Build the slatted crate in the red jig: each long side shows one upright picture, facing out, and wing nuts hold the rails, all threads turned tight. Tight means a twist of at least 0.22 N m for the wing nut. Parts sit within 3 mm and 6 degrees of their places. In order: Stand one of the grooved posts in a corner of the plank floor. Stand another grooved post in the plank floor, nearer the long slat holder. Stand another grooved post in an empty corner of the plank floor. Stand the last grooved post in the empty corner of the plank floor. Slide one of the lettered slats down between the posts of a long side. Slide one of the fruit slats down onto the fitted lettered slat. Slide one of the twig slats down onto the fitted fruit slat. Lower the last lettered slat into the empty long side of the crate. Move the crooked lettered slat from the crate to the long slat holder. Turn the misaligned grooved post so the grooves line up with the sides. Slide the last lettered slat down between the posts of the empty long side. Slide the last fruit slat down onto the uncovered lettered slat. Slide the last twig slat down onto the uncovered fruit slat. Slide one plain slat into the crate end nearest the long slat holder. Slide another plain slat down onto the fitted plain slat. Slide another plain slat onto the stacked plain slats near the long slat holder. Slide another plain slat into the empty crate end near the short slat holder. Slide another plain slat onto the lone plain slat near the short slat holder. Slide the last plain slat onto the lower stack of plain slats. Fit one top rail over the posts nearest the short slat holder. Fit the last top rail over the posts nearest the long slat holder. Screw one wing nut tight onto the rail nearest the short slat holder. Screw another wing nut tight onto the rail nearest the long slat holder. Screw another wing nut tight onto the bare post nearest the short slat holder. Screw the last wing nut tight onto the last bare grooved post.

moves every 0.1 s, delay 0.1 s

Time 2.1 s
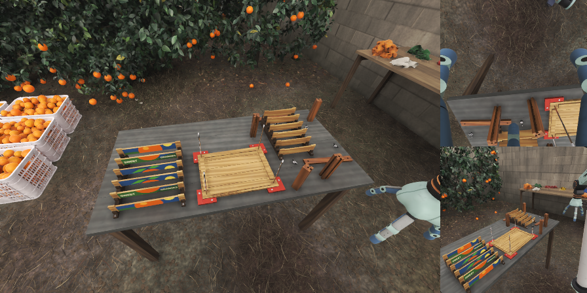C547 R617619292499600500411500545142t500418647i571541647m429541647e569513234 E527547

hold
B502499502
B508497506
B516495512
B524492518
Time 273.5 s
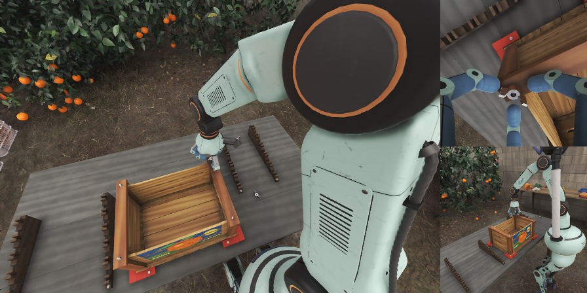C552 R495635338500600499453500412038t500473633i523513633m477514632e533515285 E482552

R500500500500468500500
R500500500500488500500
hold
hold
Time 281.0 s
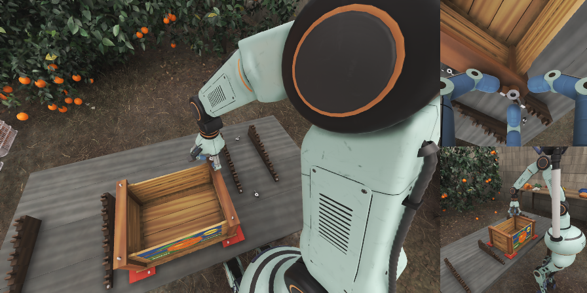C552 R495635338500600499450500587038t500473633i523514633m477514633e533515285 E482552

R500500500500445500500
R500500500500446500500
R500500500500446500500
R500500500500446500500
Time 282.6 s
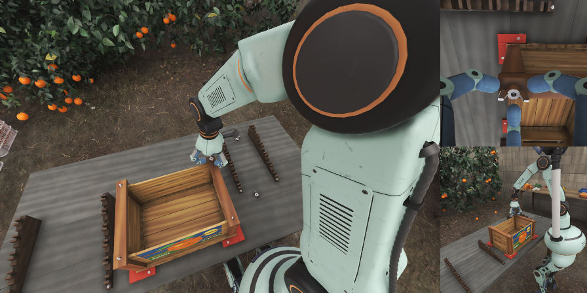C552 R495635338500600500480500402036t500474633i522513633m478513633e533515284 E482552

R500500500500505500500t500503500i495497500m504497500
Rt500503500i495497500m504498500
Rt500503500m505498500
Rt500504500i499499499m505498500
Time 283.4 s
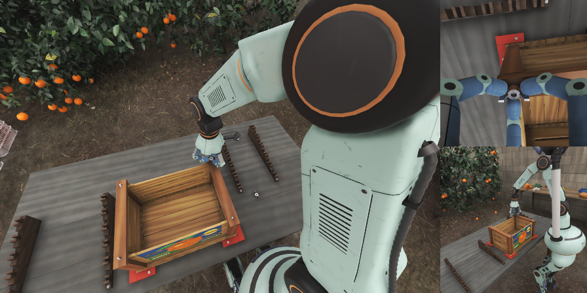C552 R495635338500600499452499412017t500484633i517508633m488507633e533515285 E482552

R500500500500558500500t500505500
R500500500500558500500t500503498i494499497m506497496
R499500500500559500500t500509492i484493489m516490488
R499500500500559500500t500515486i476488480m524486479
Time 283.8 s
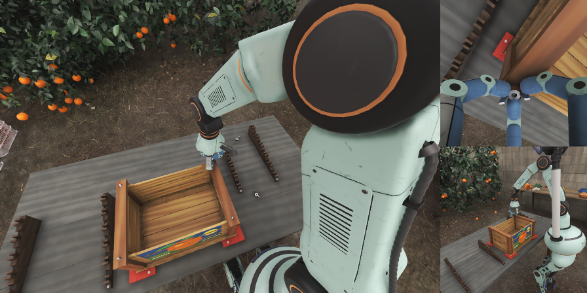C552 R495635338500600500402500480014t500487633i516507632m488507632e533515285 E482552

R499500500500558500500t500517485i476489479m525486476
R499500499500559500500t500518485m525486476
R499499499500559500500t500518486i476491479
R499499500500559501500m525485476
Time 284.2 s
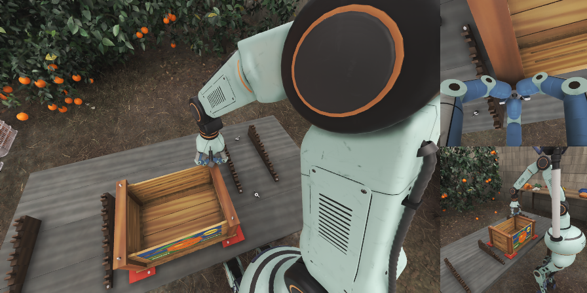C552 R495635338501600500422501563010t500488631i514504632m490507632e533516285 E482552

R499499500500558501500
R498499500499558500500
R498500501499558500500
R499500501500559501500
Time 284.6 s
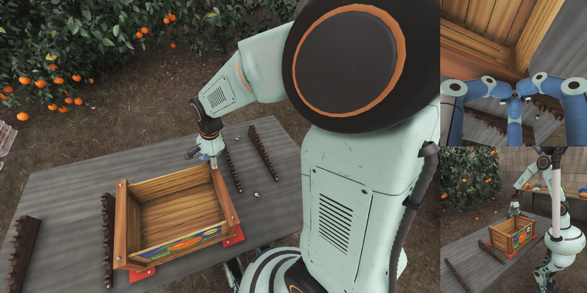C552 R495635338501600499486501599009t500489632i514505632m490507632e533516285 E482552

R499500501501558501500m524483476
R499500501500558500500
R499500501500558500500
R500500501500558501500i475492478
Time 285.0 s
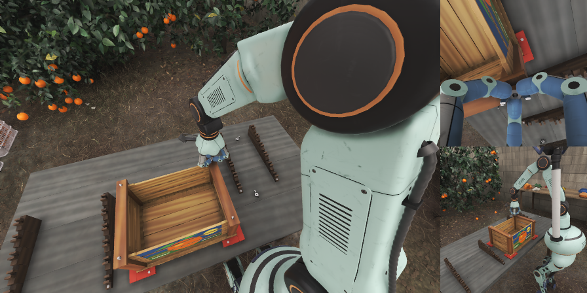C552 R495635338501600499575500566009t500489632i514504632m490507632e533516285 E482552

R500500501500559501500
R501500501500558500500
R501500501500558500500
R501500501501558500500
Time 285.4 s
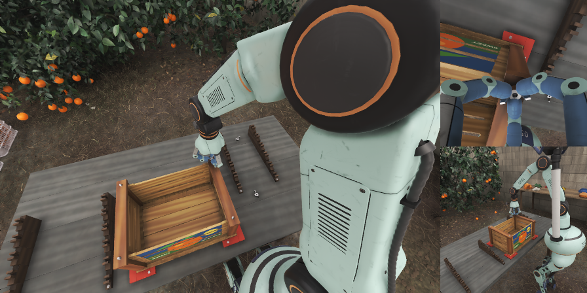C552 R495635338501600499599499486009t500489632i513505632m490507632e533516285 E482552

R501500500501555500500
R501500500500535500500
R501500500500512500500
Ri475493477m523483477
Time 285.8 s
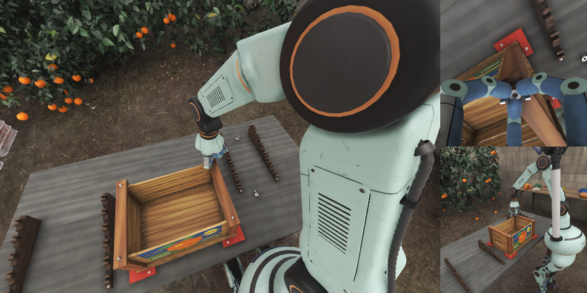C552 R495635338500600499572499431009t500489632i513505632m490507632e533516285 E482552

hold
Rt500513490i480494484m519486484
Rt500505497i492498496m507495496
Rt500499500i501500500m500501500
Rt500497500i503502500m498502500
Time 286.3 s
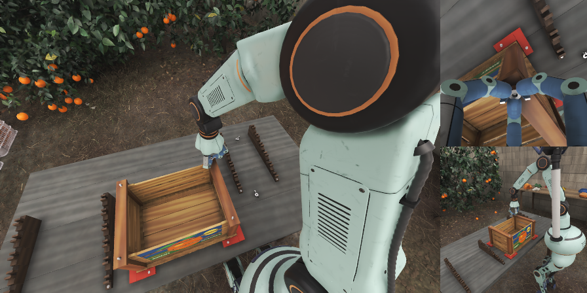C552 R495635338500600499571499430010t500488632i514504632m489507632e533516285 E482552

R501500499t500495500i505503500m496503500
Rt500485500i512509500m488507499
Rt500484500i512511500m488506500
Rt500490500i511511500m491504500
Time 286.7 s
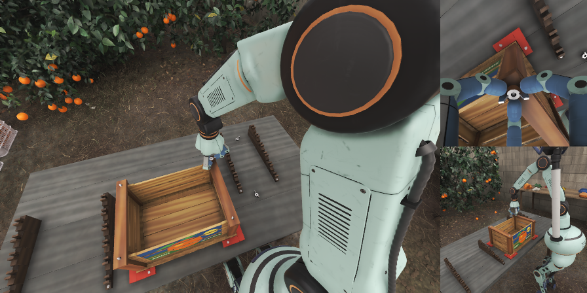C552 R495635338500600499571499430027t500478632i521509632m483511632e533516285 E482552

Rt500498500i502503500m497501500
Rt500502500i497499500
hold
hold
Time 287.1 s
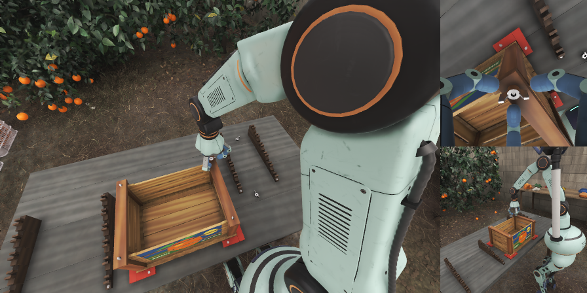C552 R495635338500600499571499430038t500473632i524514632m477513632e533516285 E482552

hold
hold
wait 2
R500500500500497500500
R500500500500478500500
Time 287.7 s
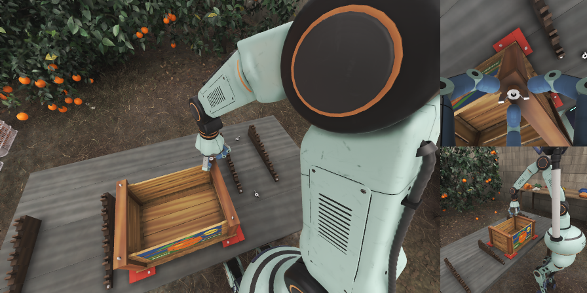C552 R495635338500600499572499430037t500473632i523513632m477513632e533516285 E482552

R500500500500457500500
R500500500500448500500
R500500500500446500500
R500500500500446500500
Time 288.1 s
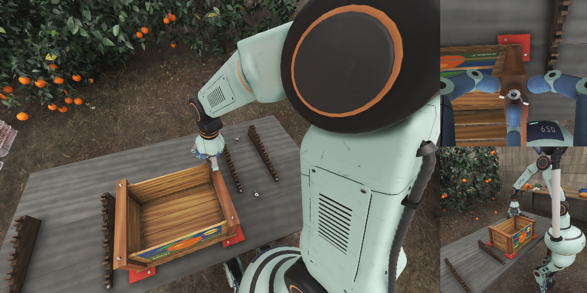C552 R495635338500600499600500496037t500473632i523513632m477513632e533516285 E482552

R500500500500446500500
R500500500500445500500
R500500500500445500500
R500500500500446500500
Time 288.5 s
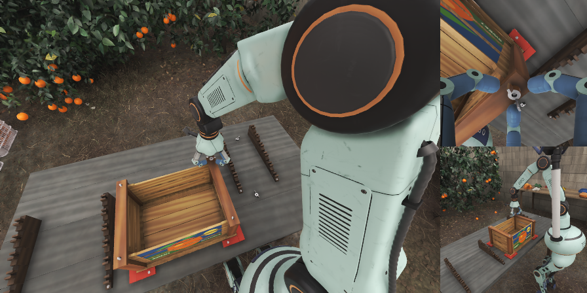C552 R495635338500600500578500562037t500473632i523513632m477513632e533516285 E482552

R500500500500446500500
R500500500499446500500
R500500500500445500500
R500500501500445500500
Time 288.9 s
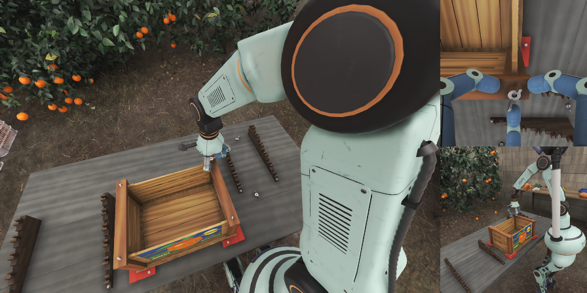C552 R495635338500600499499501600037t500473632i523513632m477513632e533516285 E482552

R500500500500445500500
R500500500500445500500
R500500500500446500500
R500500500500445499500
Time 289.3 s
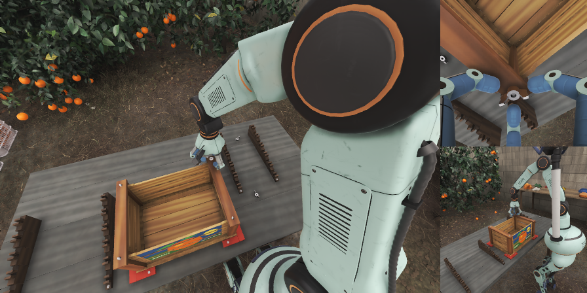C552 R495635338500600499433500575037t500473632i523513632m477513632e533516285 E482552

R500500500500445499500
R500500500500446500500
R500500500500446500500
R500500500500445500500
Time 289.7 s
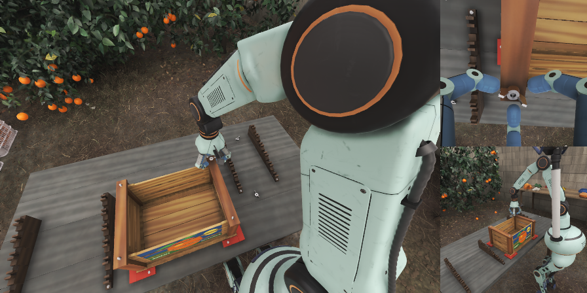C552 R495635338500600499400500492037t500473632i523513632m477513632e533516285 E482552

R500500500500445500500
R500500500500446500500
R500500500500446500500
R500500500500446500500
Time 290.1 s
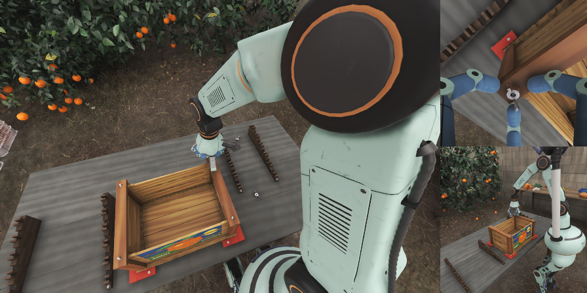C552 R495635338500600499437499422037t500473632i523513632m477513632e533516285 E482552

R500500500500449500500
R500500500500469500500
R500500500500489500500
R500500500500498500500
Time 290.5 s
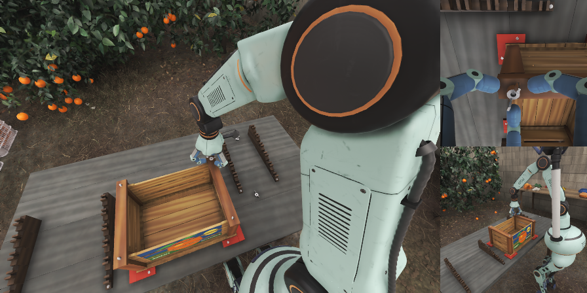C552 R495635338500600499481499402037t500473632i523513632m477513632e533516285 E482552

hold
hold
R500500500500497500500t500504500i496498500m504498500
R500500500500494500500
R500500500500493500500t500504500
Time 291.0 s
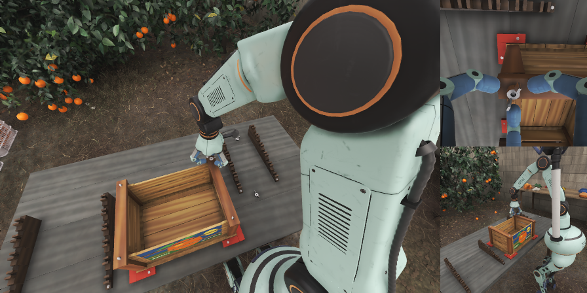C552 R495635338500600499485499401034t500475632i522513632m478513632e533516285 E482552

R500500500500493500500t500503500i496498500m504498500
R500500500500495500500t500503500i496498500m504498500
Rt500503500i496498500m504498500
Rt500503500i496498500m504497500
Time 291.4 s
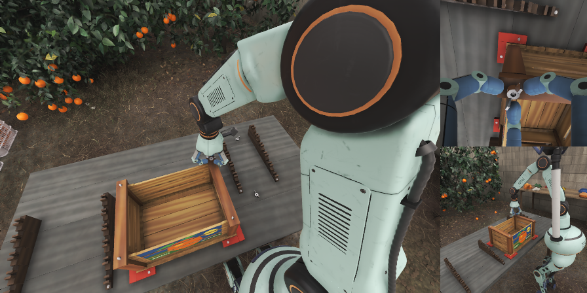C552 R495635338500600499493499400025t500479632i517510632m483510632e533516285 E482552

R500500500500504500500t500504500i496497500m504497500
R500500500500523500500t500504500
R500500500500544500500t500504500i496497500m504497500
R500500501500553500500t500504500i496498500m504497500
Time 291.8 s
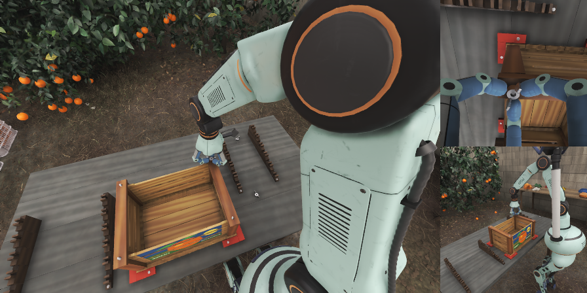C552 R495635338500600499470499405016t500484633i513508632m486509633e533516285 E482552

R501500501500555500500t500499500m504496500
R501500501500557500500t500499500i501500500m504496499
R501501501500556500500i501500500m505495499
R501501501500556500500
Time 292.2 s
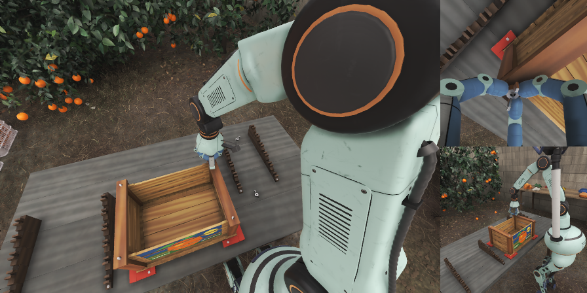C552 R495635338500600499409500458014t500484633i512507633m489509634e533516285 E482552

R501501500500556500500m505495499
R501500499500555500500m505494499
R502500499500555500500t500504498i495497497m506494495
R502501499499556500500t500512492i485492488m515488485
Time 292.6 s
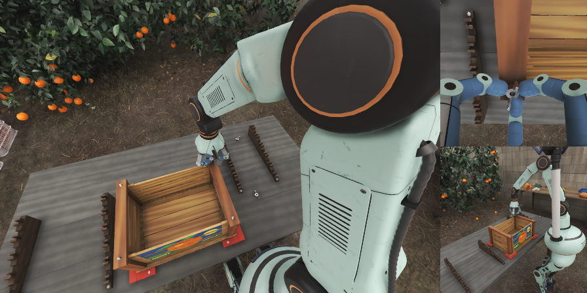C552 R495635338500600500408500538013t500483633i513507633m491508635e533516285 E482552

R501501499499556500500t500519486i478487479m522484474
R501500499500556500500t500519485i477487478m523483473
R500500499501556500500
R500499498500555500500
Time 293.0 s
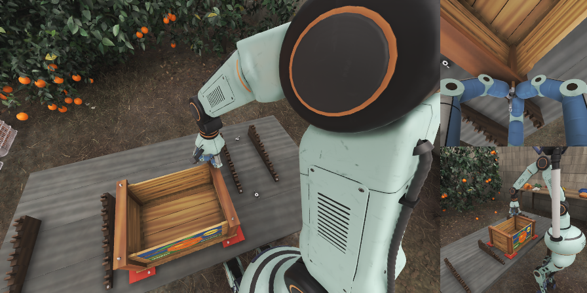C552 R495636338501600499467501594008t500486632i511506631m494508633e533516285 E482552

R499499498500555501500m521482474
R499499499500556500500
R499499499500556500500
R498499499500556500500
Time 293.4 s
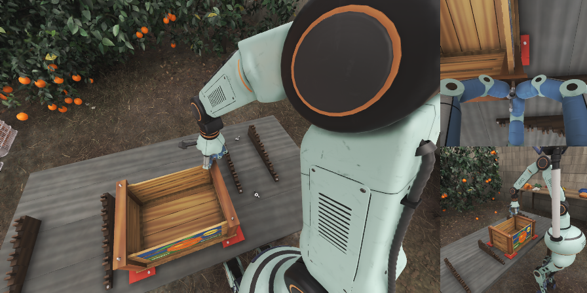C552 R495636338500600499547501588008t500486632i510506631m494508633e533516285 E482552

R498499499500556499500
R498499499500556499500
R498499499501556500500
R498499500501556500500
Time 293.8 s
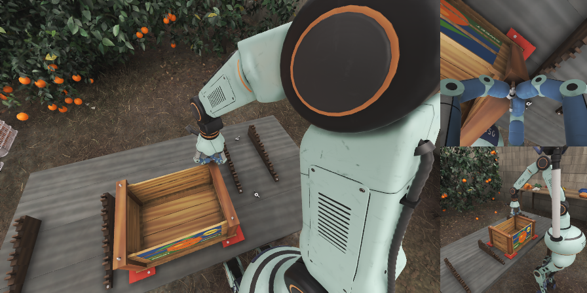C552 R495636338500600499594500534008t500486632i511506631m494509633e533516285 E482552

R498499500500556500500
R498499501500555500500m520481475
R498499501500551500500
R498499500500533500500
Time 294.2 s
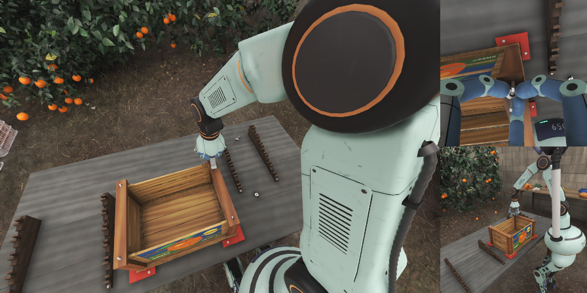C552 R495636338500600500584500445008t500486632i511506631m494508633e533516285 E482552

hold
R499499501499502500500
hold
hold
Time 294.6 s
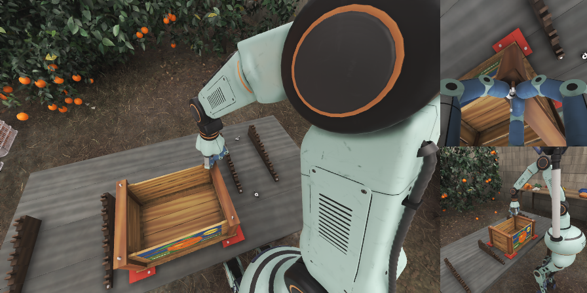C552 R495636338500600500571499430008t500486632i511506631m494508633e533516285 E482552

Rt500514490i482490485m517486482
Rt500505497i493496496m506494495
Rt500499500i501500500m499500500
Rt500497500i503502500m497501500
R499500501t500495500i504503500m495502500
Rt500485501i513508500m482507498
Rt500489501i511506501m480507498
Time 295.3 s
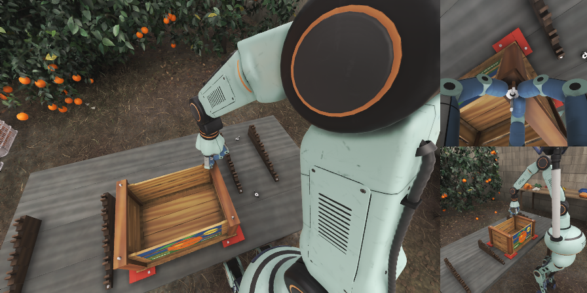C552 R495636338500600499571499430016t500482632i513508631m492511633e533516285 E482552

Rt500494500i508504501m480506498
Rm489501500
Rm499497501
Rm504496501
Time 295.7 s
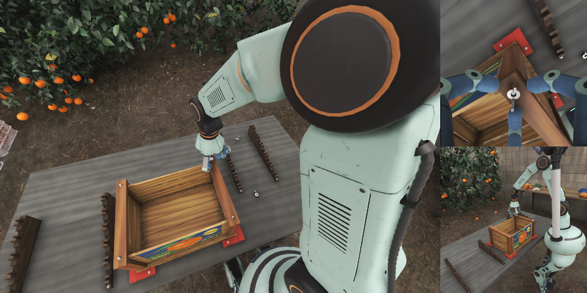C552 R495636338500600499571499430041t500473633i523513632m473517631e533516285 E482552

hold
hold
hold
Rm501500500
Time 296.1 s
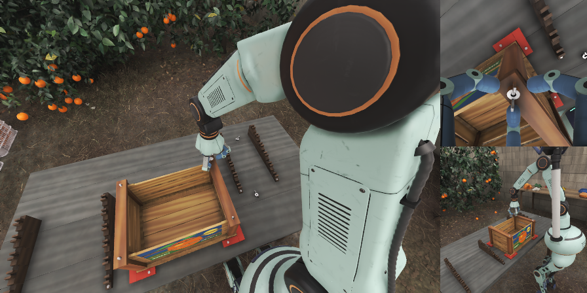C552 R495636338500600499571499430037t500473632i523513632m476513632e533516285 E482552

hold
R500500500500496500500
R500500500500477500500
R500500500500458500500
R500500500500448500500
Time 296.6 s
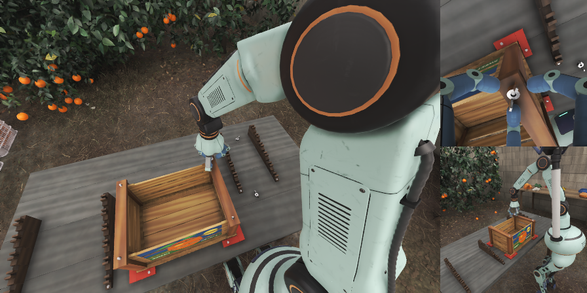C552 R495636338500600499590499456037t500474632i523513632m477513632e533516285 E482552

R500500500500445500500
R500500500500445500500
R500500500500445500500
R500500500500446500500
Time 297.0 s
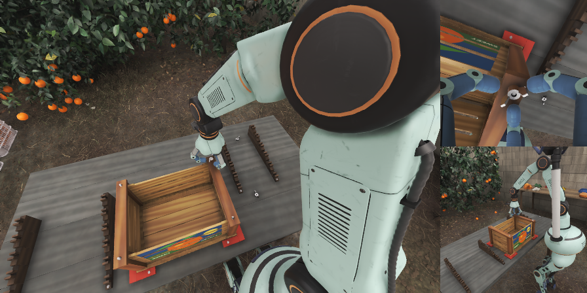C552 R495636338501600499596500526037t500474632i523513632m477514632e533516285 E482552

R500500500500446500500
R500500500500445500500
R500500500500446500500
R500500500500447500500
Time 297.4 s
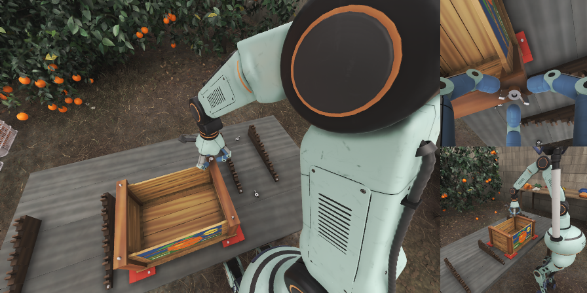C552 R495636338500600500538500593037t500474632i523513632m477514632e533516285 E482552

R500500500500446500500
R500500500500446500500
R500500500500445500500
R500500500500445499500
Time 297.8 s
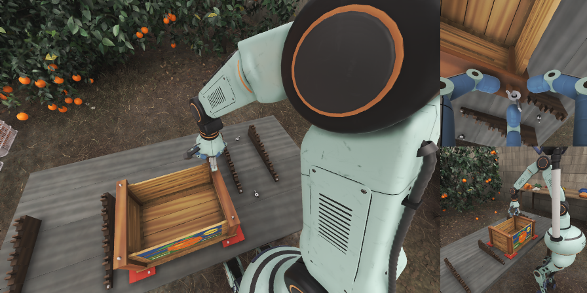C552 R495636338500600500469500595037t500474632i523513632m477514632e533516285 E482552

R500500500500445499500
R500500500500445500500
R500500500500445500500
R500500500500446500500
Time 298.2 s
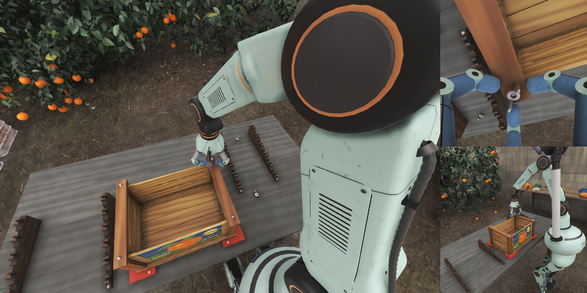C552 R495636338500600500409500541037t500474632i523513632m477514632e533516285 E482552

R500500500500446499500
R500500500500445499500
R500500500500446500500
R500500500500445500500
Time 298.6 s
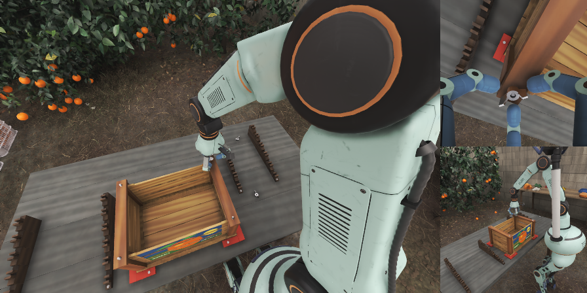C552 R495636338500600500407500462037t500474632i523513632m477514632e533516285 E482552

R500500500500446500500
R500500500500445500500
R500500500500449500500
R500500500500468500500
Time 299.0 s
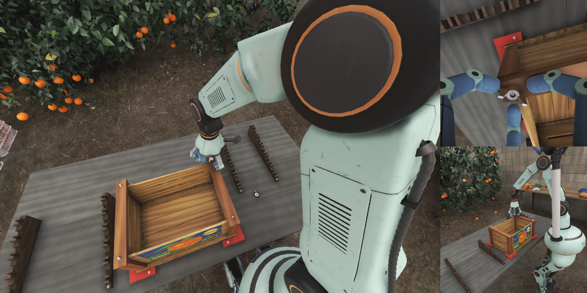C552 R495636338500600499472499404037t500474632i523513632m477514632e533516285 E482552

hold
hold
hold
R500500501500490500500t500505500i496498500m504498500
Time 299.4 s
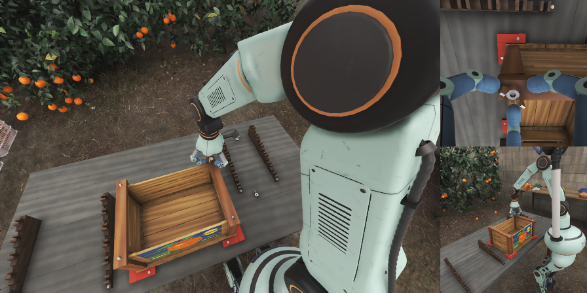C552 R495636338500600499481499402037t500474632i523513632m477514632e533516285 E482552

R500499501500480499500
R500500500500477499500i496498500m504498500
R500500500500479500500t500503500i496498500m504497500
R500500500500487501500t500503500i496498500m504497500
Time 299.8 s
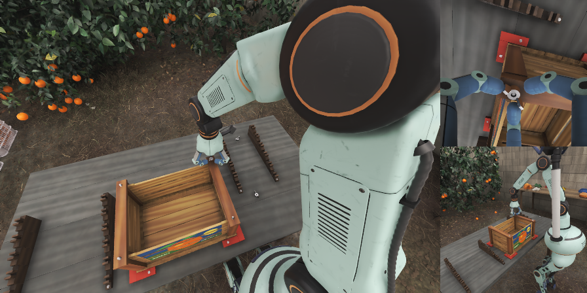C552 R495636338501600499512499401027t500479632i519511632m481511632e533516285 E482552

Ri496498500m504497500
Rt500503500i496498500m504498500
R500500500500504500500t500504500i496498500m504498500
R500500500500524500500i496498500m504498500
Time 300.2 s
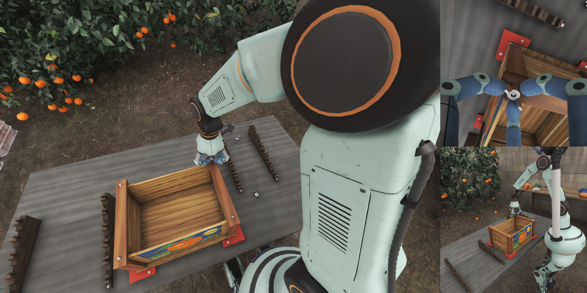C552 R495635338500600499514499401018t500482633i514508633m485508633e533516285 E482552

R500500500500546500500t500504500i496498500m504498500
R500500499500556500500t500505500i500499500m504498500
R500500499500558500500m501500500
R500501499500557500500t500506499i500500499m500500499
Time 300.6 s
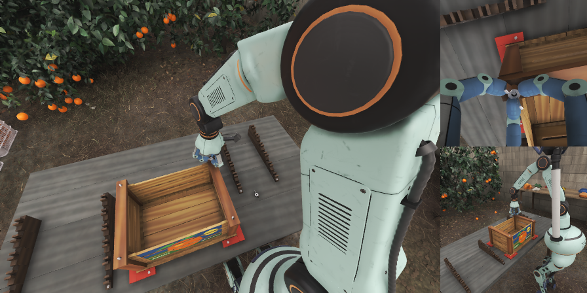C552 R495635338500600500442500419014t500485634i514507633m488507633e533516285 E482552

R501501499500558500500t500506498
R500500499500558500500t500506499
R500500499500558500500t500506499
R499500499500558500500t500506499
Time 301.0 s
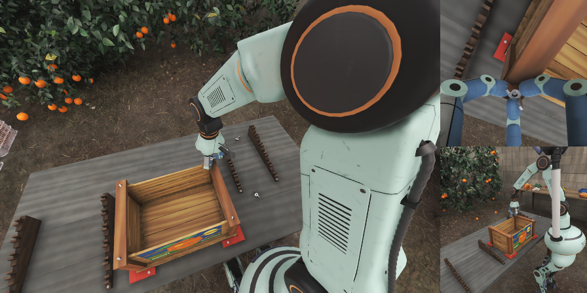C552 R495635338500600500402500480013t500487634i514508633m487507633e533516285 E482552

R499501499500559501500t500508493i490494493m510495493
R498501499500559501500t500515487i481489484m519489484
R498501500500559500500t500520482i475485476m524486477
R498500500500557500500
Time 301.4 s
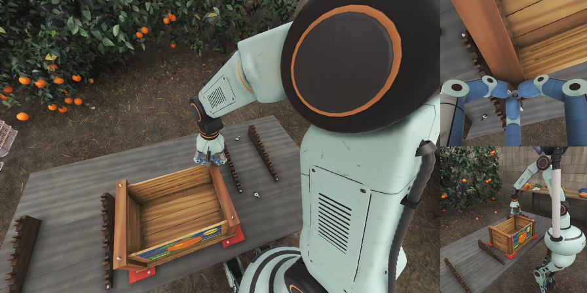C552 R495636338501600499429501571009t500489633i512507632m488506631e533516285 E482552

R498500500500558500500m523488478
R499500501500558500500
R499500501500558500500i477486477
R499500501500558501500
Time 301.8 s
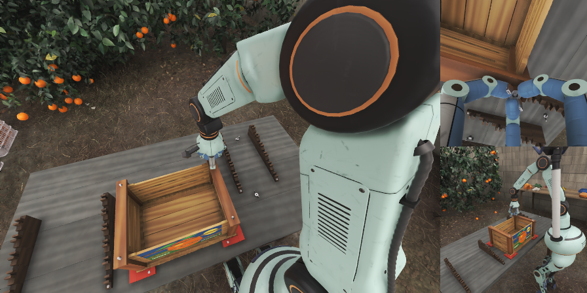C552 R495636338501600499508501600009t500489633i512507632m488506631e533516285 E482552

R499500501501558501500
R500500502500559500500
R500500502500554500500
R500500502500534500500
